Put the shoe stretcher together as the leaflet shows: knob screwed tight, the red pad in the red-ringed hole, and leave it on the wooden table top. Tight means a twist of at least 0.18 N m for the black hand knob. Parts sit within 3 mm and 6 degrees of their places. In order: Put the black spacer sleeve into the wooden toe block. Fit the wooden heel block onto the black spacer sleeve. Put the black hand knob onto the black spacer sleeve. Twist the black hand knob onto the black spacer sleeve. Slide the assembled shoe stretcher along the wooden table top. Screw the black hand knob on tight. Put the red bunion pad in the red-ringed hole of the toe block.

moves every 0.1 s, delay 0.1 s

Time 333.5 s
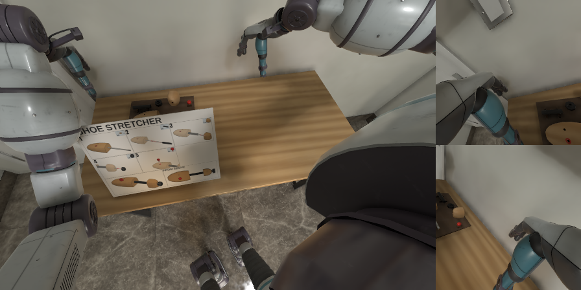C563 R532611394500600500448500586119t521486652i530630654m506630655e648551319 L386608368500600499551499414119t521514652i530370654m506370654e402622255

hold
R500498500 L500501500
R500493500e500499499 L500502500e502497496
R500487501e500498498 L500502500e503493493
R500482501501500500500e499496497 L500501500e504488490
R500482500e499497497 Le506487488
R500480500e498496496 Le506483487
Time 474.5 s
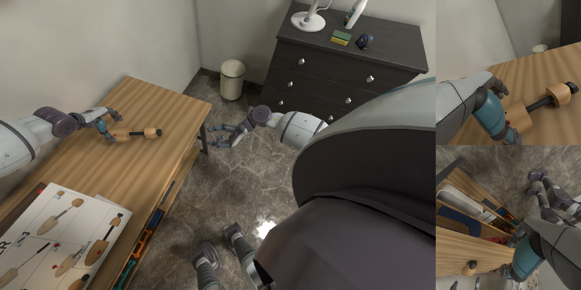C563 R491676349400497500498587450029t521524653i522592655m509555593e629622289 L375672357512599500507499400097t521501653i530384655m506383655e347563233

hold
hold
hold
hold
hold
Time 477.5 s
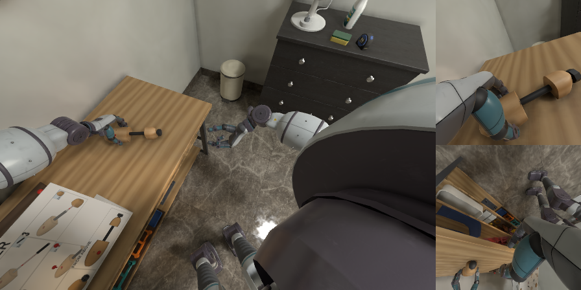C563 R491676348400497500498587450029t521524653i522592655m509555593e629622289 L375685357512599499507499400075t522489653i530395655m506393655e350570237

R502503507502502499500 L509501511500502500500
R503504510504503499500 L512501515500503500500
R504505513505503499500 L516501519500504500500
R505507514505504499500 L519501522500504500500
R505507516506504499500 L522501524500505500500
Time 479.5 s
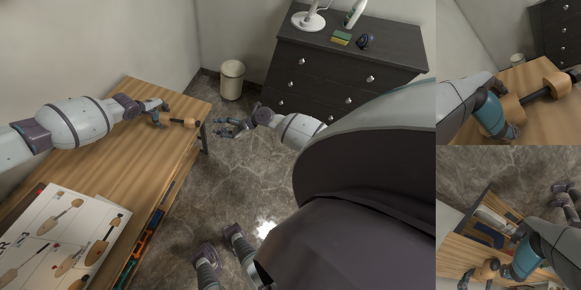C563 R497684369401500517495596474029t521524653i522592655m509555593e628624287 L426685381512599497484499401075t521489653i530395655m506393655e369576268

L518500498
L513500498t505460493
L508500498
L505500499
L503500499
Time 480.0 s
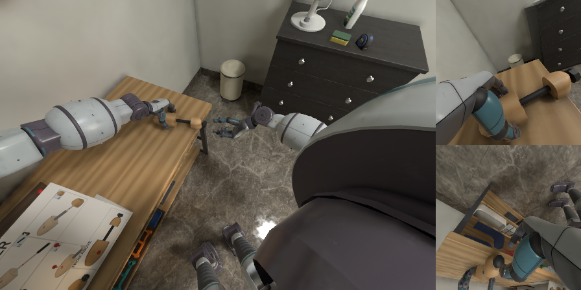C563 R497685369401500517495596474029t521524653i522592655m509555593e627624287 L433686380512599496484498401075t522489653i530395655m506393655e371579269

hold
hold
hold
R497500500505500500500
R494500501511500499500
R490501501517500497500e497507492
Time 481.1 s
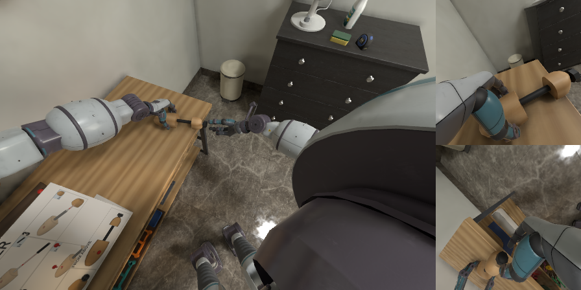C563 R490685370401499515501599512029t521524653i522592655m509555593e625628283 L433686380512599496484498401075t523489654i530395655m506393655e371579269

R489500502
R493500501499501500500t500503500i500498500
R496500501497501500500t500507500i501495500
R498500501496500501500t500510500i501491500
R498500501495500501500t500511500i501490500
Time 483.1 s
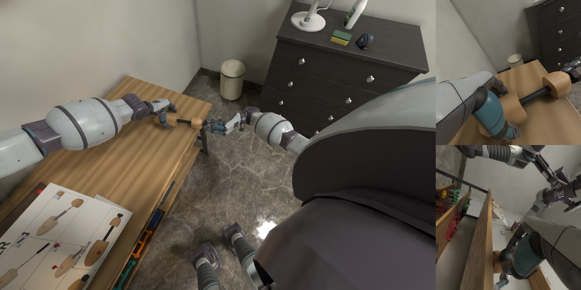C563 R485684371401501516486451414015t520533653i524583654m509554579e589640304 L433686380512599496484498401075t522489653i530395655m506393655e371579269

R500502499442500511500
R500502499442500511500
R501501499441501510500
R501501499441501510500
R501501499441501511500 L500500500500500500500
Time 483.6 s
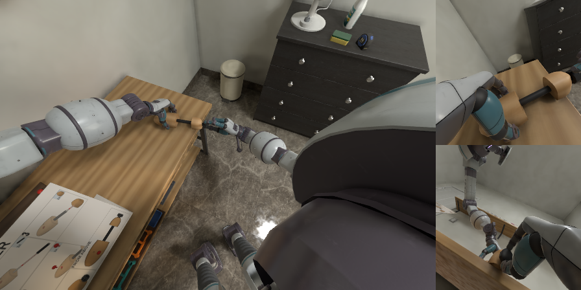C563 R485684371401501515499400497016t521533653i523583654m509556579e584648291 L433686380512599496484498401075t521489653i530395655m506393655e371579269

R501501499442502511500e524505447 L500500500
R501501498441502510500
R501501498443501509500
R501500498452501508500
R501500498463501506500t503517495i502485496
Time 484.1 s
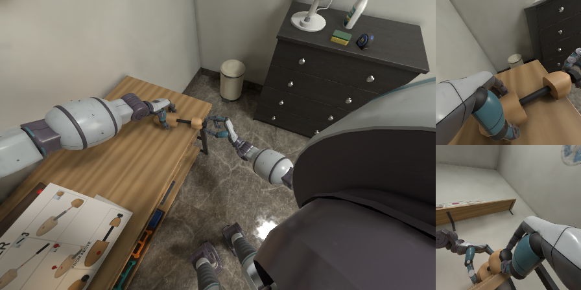C563 R485684371401499514512446583016t521533653i523583654m509556579e598648269 L434685380512599496483498401075t521489653i530395655m506393655e371579269

R501500499478501503500t501506499i501495499
Rt500499500i500501500
hold
Rt501500500
Rt501500500i500501500
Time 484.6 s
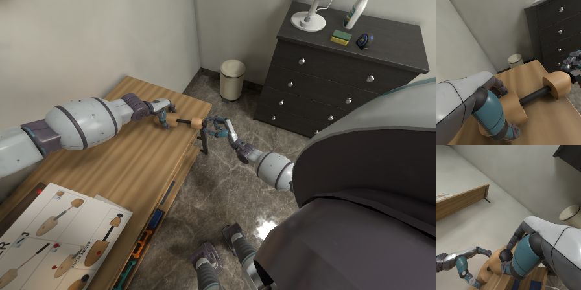C563 R485684371401499515515479597019t520531653i523585654m509556579e603646263 L433685380512599496484498401075t521489653i530395655m506393655e371579269

Rt501497500i500502500
Rt501492500i499507500m500499504
Ri499507500m500498508
Rt500496500i499504500m500498509
Ri500501500m500499508
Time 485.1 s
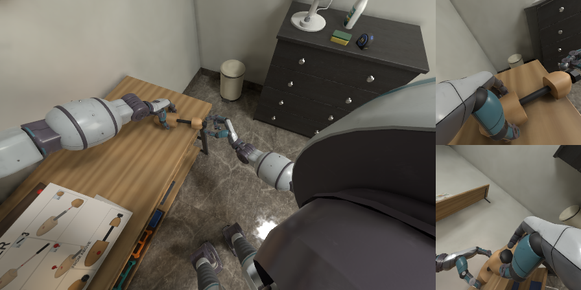C563 R485684371401499515515479597029t522524653i522592654m509554585e603646263 L433685380512599496484498401075t521489653i530395655m506393655e371579269

Rm500500506
R500501500503500499500
R501500500516500497500
R502500500531500495500m500500501
R502499500546500493500
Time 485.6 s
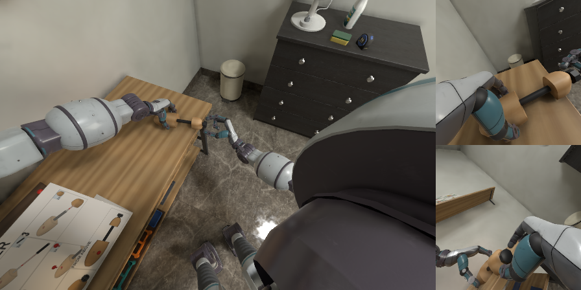C563 R485684371401500516515465592029t521523653i522592654m509554592e602647264 L433685380512599496484498401075t521489653i530395655m506393655e371579269

R502500500556500491500
R502499500561500490500
R501500500562499490500
R501500500562499490500
R500499500562498489500
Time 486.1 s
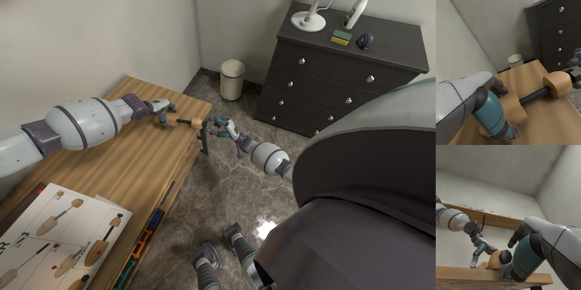C563 R486684370402500517504402520029t521523653i522592654m509554592e588650280 L433685380512599496484498401075t521489653i530395655m506393655e371579269

R500499500562498489500
R500499501562498489500
R500500501562499489500
R500499501562499488500
R500499501562499488500
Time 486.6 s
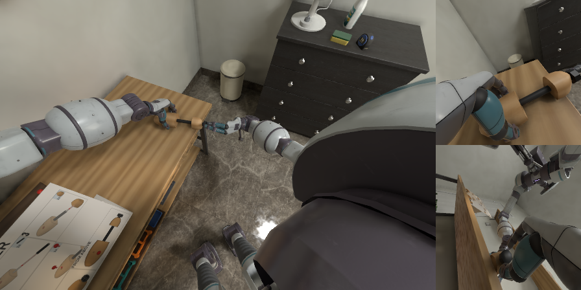C563 R486685370402498518487438423029t521523653i522592654m509554592e586643300 L433685380512599496484498401075t521489653i530395655m506393655e371579269

R501499501562499488500
R500500500562499488500e539483495
R500500500562500488500
R499499500562500488500
R500499500560500488500
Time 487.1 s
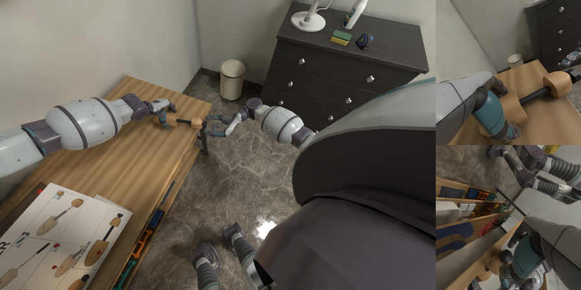C563 R486685371401498516485542411029t521523653i522592654m509554592e604635300 L433686380512599496484498401075t521489653i530395655m506393655e371579269

R500499500553500490500
R500499500543501493500e522494480
R499499500526501496500
hold
R500499500
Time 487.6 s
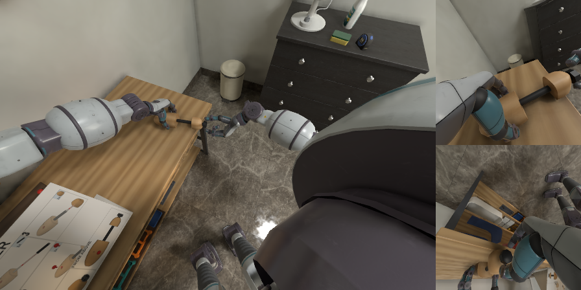C563 R485684371401499515493592462029t521523653i522592654m509554592e617631292 L433686380512599496484498401075t521489653i530395655m506393655e371579269

hold
hold
hold
R499500500497501500500t500504500i500497500
R498500500495501500500t500507500i501494500
R497500499494501501500t500510500i501491500
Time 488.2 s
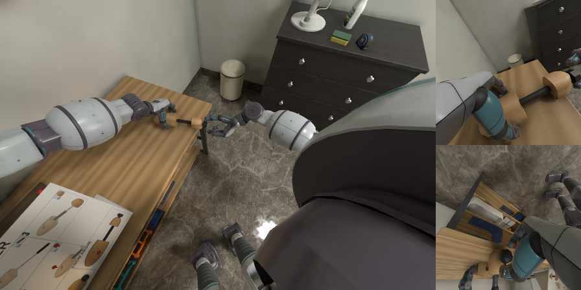C563 R485684371401499516493592461028t521524653i522591654m509554592e617630292 L433686380512599496484498401075t521489653i530395655m506393655e371579269

R498501499492501501500t500511500i501490500
R499501500482501503500t500502500i500498500
R499500501470500505500t501509498i501492498m500500498
R499500501456500508500t502518495i502483495m500499496 L500500500
R499500501445500510500t503522494i503480494
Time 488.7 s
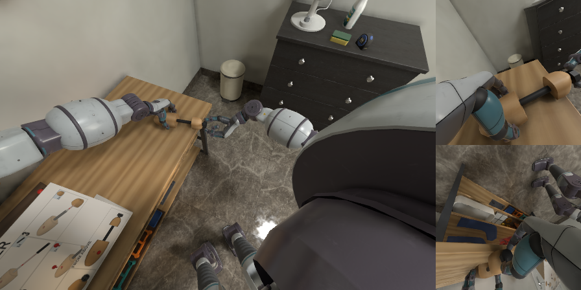C563 R485685371402500518489578438017t521531654i523584655m509554592e614632295 L433686380512599496484498401075t521489653i530395655m506393655e371579269

R499499500439499512500t503524493i503478493m500500496e459516517
R499499500438499513500m500500496
R499500500438499513500m500500496
R500500501438499512500m500500496
R500500500437499512500
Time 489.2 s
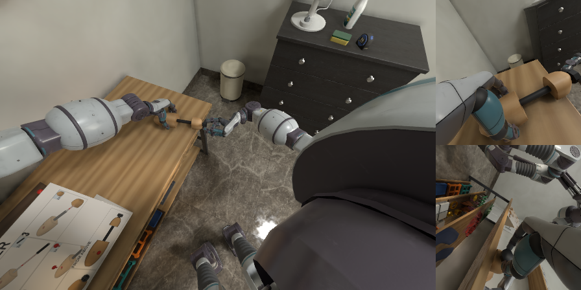C563 R485684370402501518482484403014t520533653i523583654m509553585e596638302 L433685380512599496483498401075t521489653i530395655m506393655e371579269

R500501500437500512500t504523494m500500496
R500501499438501513500
R500501499438501513500
R500501499437501513500t504523493m500502498
R500501500437501512500
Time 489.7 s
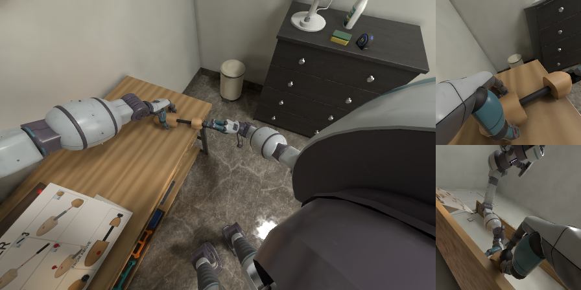C563 R484684370401501516495404471014t521533653i523583654m509553580e583647294 L433685380512599496483498401075t521489653i530395655m506393655e371579269

R501501499437501512500
R501501499437501512500
R501501499437502512500
R501500499439502511500
R500501498448502509500
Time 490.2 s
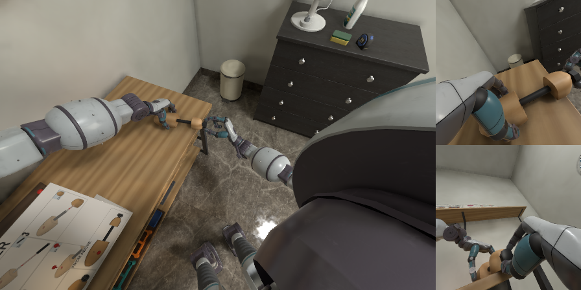C563 R484684371401499515512432572015t521533653i523583654m509555579e594649272 L433685380512599496483498401075t521489653i530395655m506393655e371579269

R500500498460501507500t502518496i502483496
R500500498477501503500t501506499i501494499
R501500499t500499500i500501500
hold
Rt501499500
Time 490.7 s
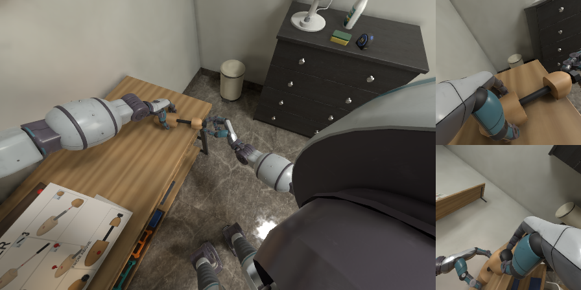C563 R484684371401499517517484597017t521532653i523584655m509555579e603647261 L433685380512599496484498401075t521489653i530395655m506393655e371579269

R500500500500500500500i500500499
Rt501497500i500502500
Rt500492500i499507500m500499504
Ri499508501m500499508
Rt500496500i499505500m500498509
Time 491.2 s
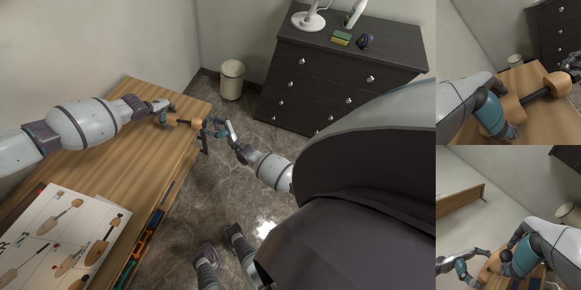C563 R484684371401499517517484597025t521526653i522590654m509555581e603647261 L433685380512599496483498401075t521489653i530395655m506393655e371579269

Ri500501500m500500508
Rm499501506
R500500500502500500500
R501500500515500497500e490504503
R502500500531500494500m500500501
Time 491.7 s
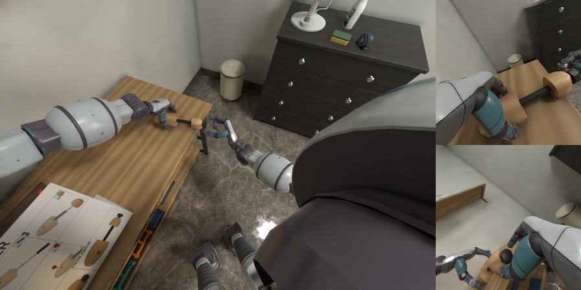C563 R484684371401499517517482597029t521524653i522592655m508555592e603647261 L433685380512599496483498401075t521489653i530395655m506393655e371579269

R502500500546500492500
R502500500555500491500
R502499500560500490500
R502499500561499489500
R501499500561499489500
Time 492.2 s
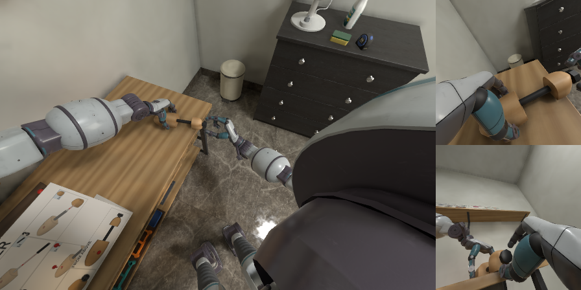C563 R486685370402500518509412547029t521524653i522592655m508554592e590651272 L433686380512599496484498401075t521489653i530395655m506393655e371579269

R500499501561498489500
R499499501560498489500
R500499502560498489500
R500499501560499488500
R500499501561499488500
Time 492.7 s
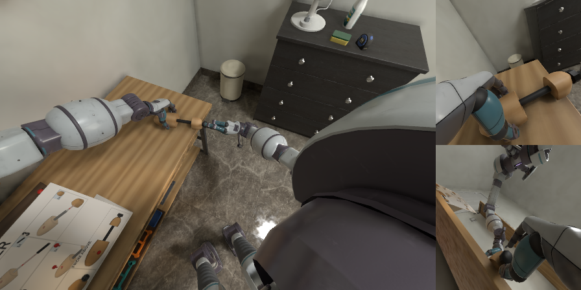C563 R486685370402499518491416446029t521524653i522592655m508554592e583646295 L433686380512599496484498401075t521489653i530395655m506393655e371579269

R500499501561499488500
R501499501561499488500
R501499500560499487500
R501499499560499487500
R501499500561500487500e541485486
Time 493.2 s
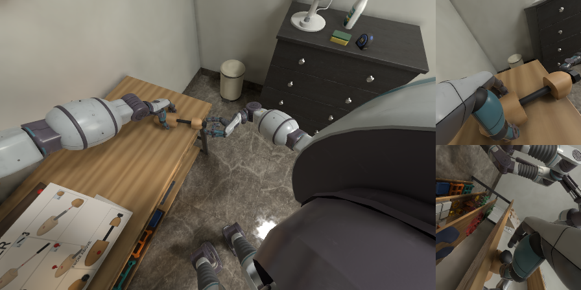C563 R486685370402499518482509402029t521524653i522592655m508554592e598638301 L433686380512599496484498401075t521489653i530395655m506393655e371579269

R501499500561500488500
R500499500561500488500
R499499500561501488500
R499499500560501489500e526493471
R499499500558501490500
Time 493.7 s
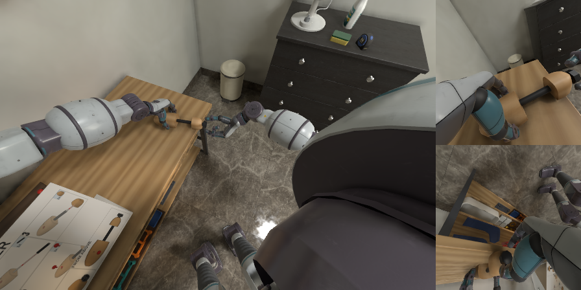C563 R486685370401500517493592462029t521524653i522592655m508554592e616631292 L433686380512599496484498401075t521489653i530395655m506393655e371579269

R499498500551501491500
R498498498543501493500e500511466
R498498499527502496500
hold
hold
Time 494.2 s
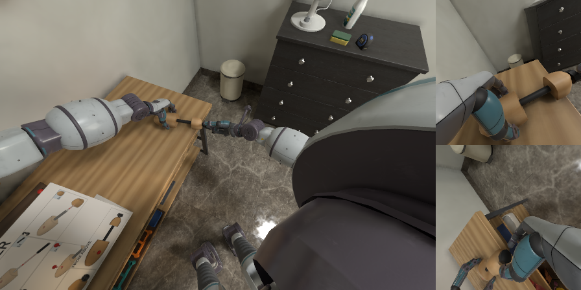C563 R485685371401499517505595532029t521524653i522592655m508554592e620633278 L433686380512599496484498401075t521489653i530395655m506393655e371579269

hold
R500501500496500501500t500502500
R499500500492500502500t500505500i500496500
R498499500489500502500t500508500i501492500
R498500499487500502500t500510500i501490500
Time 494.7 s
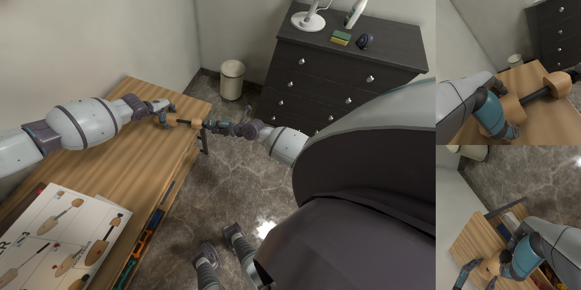C563 R485685371402499518503597525025t522527653i522591655m508554592e620634278 L433686380512599496484498401075t521489653i530395655m506393655e371579269

R499500500480500503500t500510500i501489500
R500500500472500505500t500503499i500497499
R500500501459499508500t502512496i501491497m500500497
R500500501448499510500t503520494i503482494m500499496
R500499501442499511500t504523494i503482495m500500496e477505530
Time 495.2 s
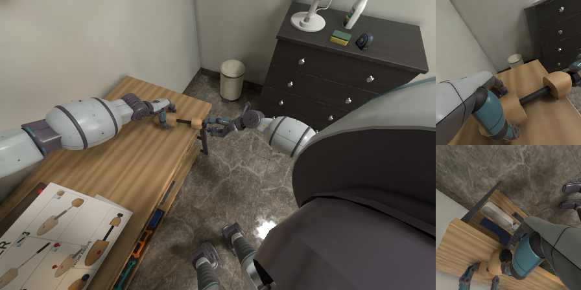C563 R484685370402499519494597475016t520532653i523582654m508554591e619631287 L433686380512599496484498401075t521489653i530395655m506393655e371579269

R500499501441498511500t504524494i503481495m500500496
R500499501441498511500m500500496
R500500501441498511500m500500496
R499500501441499512500m500500496
R500501500441499512500
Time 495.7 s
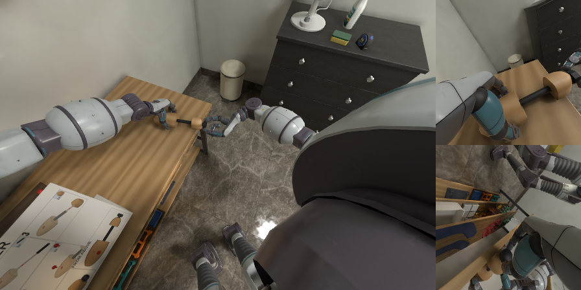C563 R484684370402501518482526405015t519533653i524582654m508554584e606635299 L433685380512599496484498401075t521489653i530395655m506393655e371579269

R500501500441499512500t505523493m500500496e457518504
R499501500442499512500
R499501499442500512500
R500501499441500512500t505522494m500501498
R500502499441500512500
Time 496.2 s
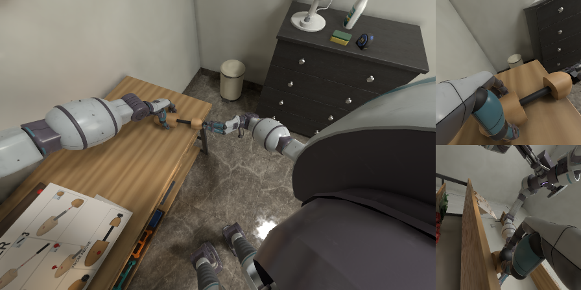C563 R484684370401501517488429431014t520533653i523583654m508554580e587643301 L433686380512599496483498401075t521489653i530395655m506393655e371579269

R500502499441500512500 Lt504460493
R500502499441501511500
R500501499441501511500
R500501499441501512500
R501501499441501512500
